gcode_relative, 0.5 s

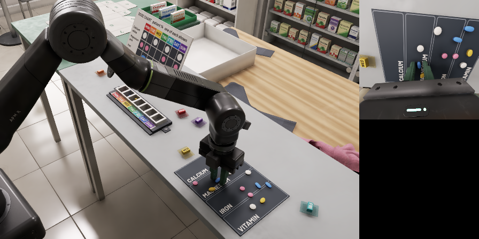R 579 -363 18, 0 0 -100, 6 -100 0, 20. Base. Camera 80 -722 729, 54 55 -64, 71 -70 -1

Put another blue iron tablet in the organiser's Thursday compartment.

G91 G1 X-0.4 Y0.2 Z-0.4 A-0.3 B-0.3 C0.0 S5.8
